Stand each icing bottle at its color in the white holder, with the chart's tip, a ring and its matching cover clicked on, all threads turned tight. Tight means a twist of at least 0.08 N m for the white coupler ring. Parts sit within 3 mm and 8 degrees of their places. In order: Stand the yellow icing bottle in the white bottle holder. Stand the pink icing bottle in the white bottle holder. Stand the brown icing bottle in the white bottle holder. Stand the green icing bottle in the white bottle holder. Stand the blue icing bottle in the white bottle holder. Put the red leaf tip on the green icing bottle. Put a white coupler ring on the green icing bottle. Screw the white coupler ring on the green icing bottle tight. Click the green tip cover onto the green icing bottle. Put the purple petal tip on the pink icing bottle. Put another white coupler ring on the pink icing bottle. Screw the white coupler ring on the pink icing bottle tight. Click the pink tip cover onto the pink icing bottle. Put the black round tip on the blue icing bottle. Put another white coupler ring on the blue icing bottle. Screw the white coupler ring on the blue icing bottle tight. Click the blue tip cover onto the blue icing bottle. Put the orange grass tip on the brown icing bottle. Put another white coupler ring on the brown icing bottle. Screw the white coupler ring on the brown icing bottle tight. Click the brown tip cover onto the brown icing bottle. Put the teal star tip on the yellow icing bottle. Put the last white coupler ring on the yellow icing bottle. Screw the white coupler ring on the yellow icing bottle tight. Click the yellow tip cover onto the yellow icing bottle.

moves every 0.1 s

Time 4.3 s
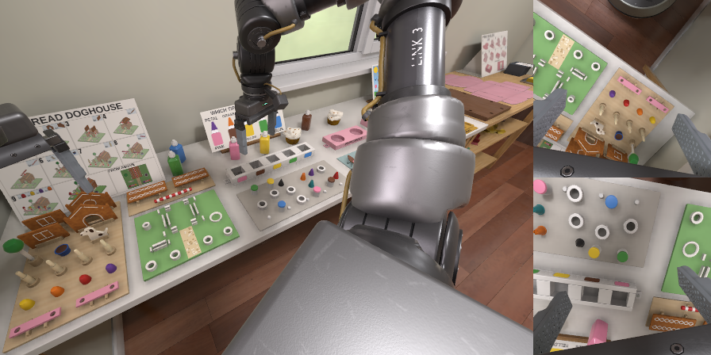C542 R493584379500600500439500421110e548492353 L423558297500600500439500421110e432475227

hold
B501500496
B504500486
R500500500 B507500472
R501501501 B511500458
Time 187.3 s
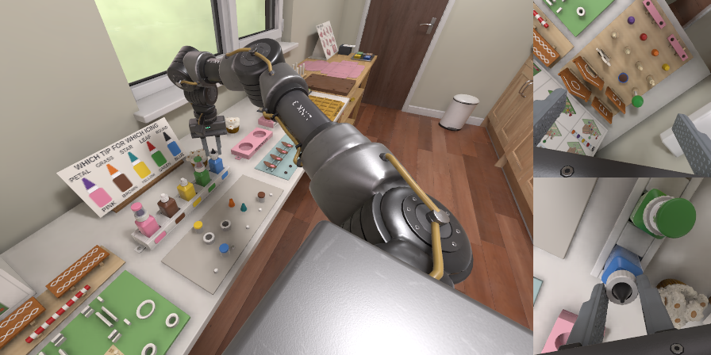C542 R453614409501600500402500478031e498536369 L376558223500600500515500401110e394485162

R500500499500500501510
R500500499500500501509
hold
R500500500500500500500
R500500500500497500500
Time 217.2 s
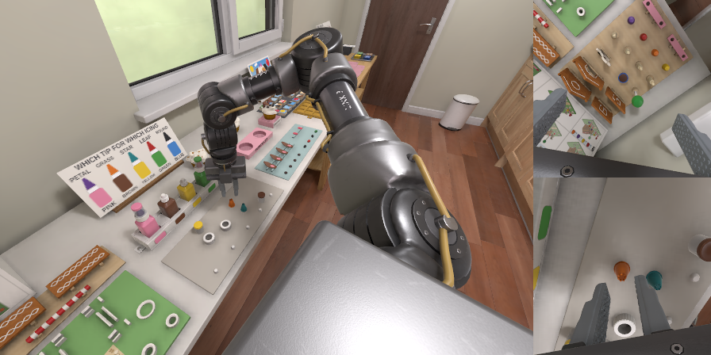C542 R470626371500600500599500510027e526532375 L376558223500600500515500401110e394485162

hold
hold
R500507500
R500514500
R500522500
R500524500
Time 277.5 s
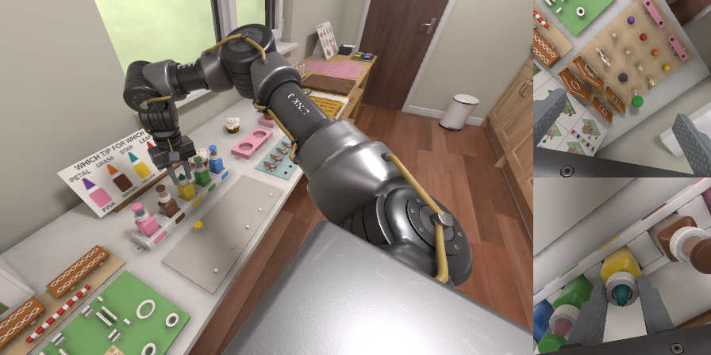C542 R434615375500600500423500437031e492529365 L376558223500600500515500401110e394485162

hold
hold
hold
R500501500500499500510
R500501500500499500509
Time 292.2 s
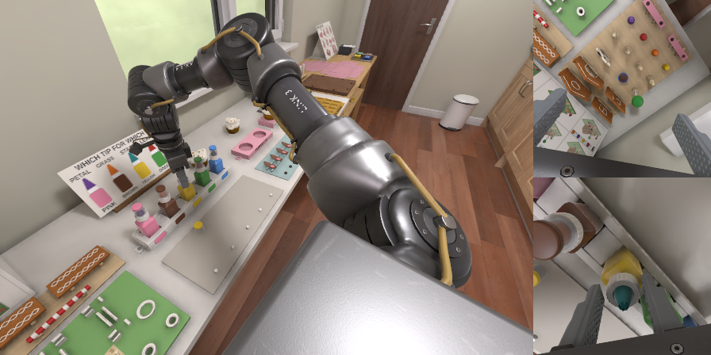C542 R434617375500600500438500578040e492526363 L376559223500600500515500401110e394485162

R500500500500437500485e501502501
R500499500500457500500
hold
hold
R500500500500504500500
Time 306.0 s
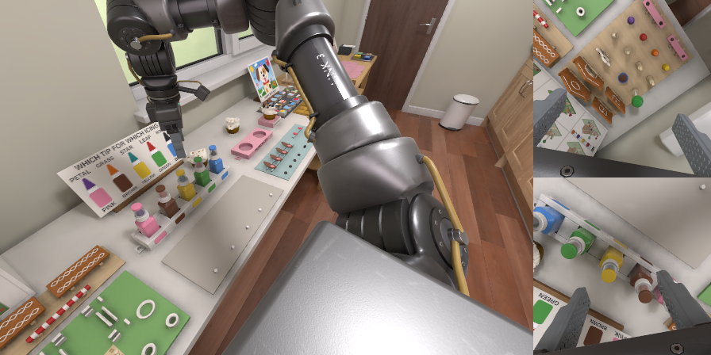C542 R443582371500600500532500405070e503504358 L376558223500600500515500401110e394485162

hold
hold
hold
hold
hold
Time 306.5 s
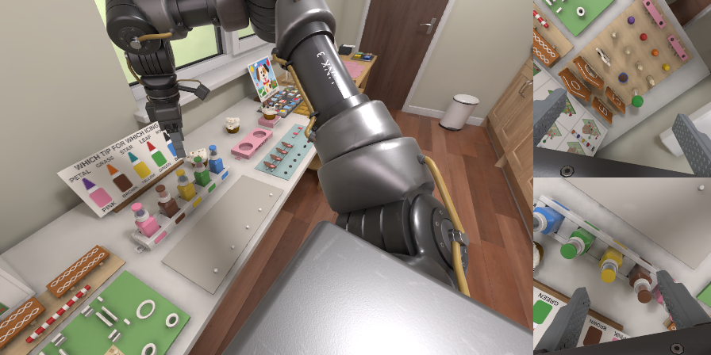C542 R443582371500600500532500405070e503503357 L376558223500600500515500401110e394485162

hold
hold
hold
hold
hold
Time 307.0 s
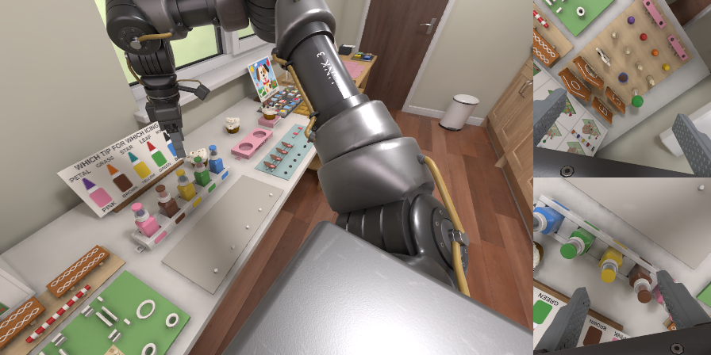C542 R443582371500600500532500405070e503503357 L376558223500600500515500401110e394485162

done
